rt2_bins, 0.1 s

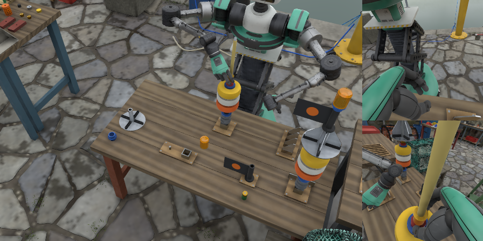R 462 -5 384, -25 37 -89, 84 54 0, 37, tips 15 21 125, 24 73 125, 6 72 126, -10 40 64, -22 39 57. L 370 256 186, -22 41 -89, 87 49 1, 18, tips 15 -30 124, 23 -63 125, 6 -64 125, -10 -40 66, -21 -39 60. Base. Camera 1692 352 1523, -58 -30 -76, -44 90 -2

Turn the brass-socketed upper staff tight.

0 128 128 128 128 128 162 158 128 128 128 128 128 128 128 128 128 128 128 129 128 128 128 128 128 128 128 128 128 207 128 128 128 128 128 128 128 128 128 128 128 128 128 128 128 128 128 128
